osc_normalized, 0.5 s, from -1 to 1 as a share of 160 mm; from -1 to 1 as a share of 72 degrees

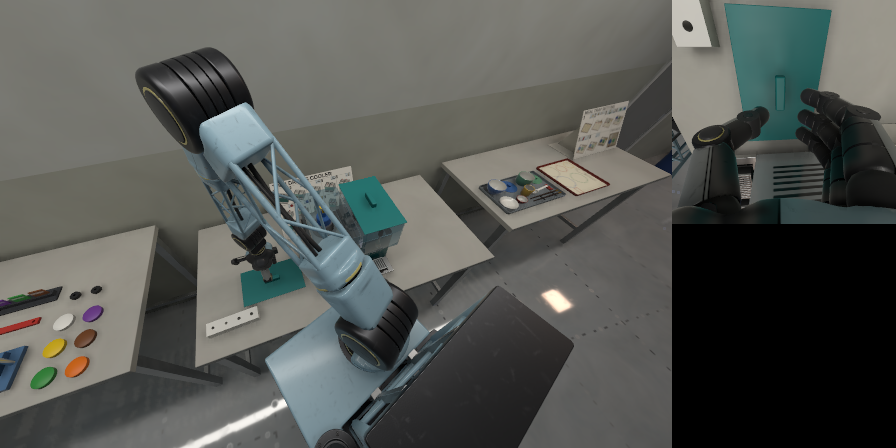R 543 98 117, 8 -3 -100, 94 -34 9, 38, tips 0 -32 176, 30 30 178, 0 29 178, -30 29 178. Base. Camera 1 156 993, 49 -39 -78, -62 -79 0

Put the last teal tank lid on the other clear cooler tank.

[0.003, 0.018, -0.142, 0.000, 0.003, 0.013, 0.50, 0.000, 0.000, 0.000, 0.000, 0.000, 0.000, 0.000, 0.000, 0.000, 0.000, 0.000, 0.000, 0.000, 0.000, 0.000]
